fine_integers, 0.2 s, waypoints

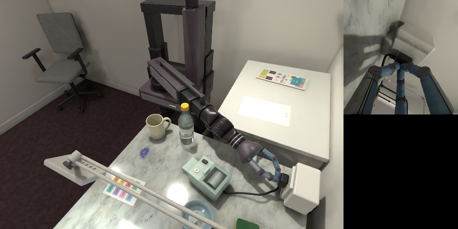R 408 700 71, 36 91 -20, 13 16 98, 2, tips 0 -11 146, 5 3 144, -9 5 147. Camera 812 603 681, -58 -43 -69, -52 85 -10
40816,70008,7106,5024,22342,18428,171,0,-1061,14635,518,303,14407,-876,472,14676

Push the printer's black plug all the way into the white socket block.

40815,71547,7058,5028,22372,18477,616,0,-919,14583,1067,620,14725,-698,445,14522
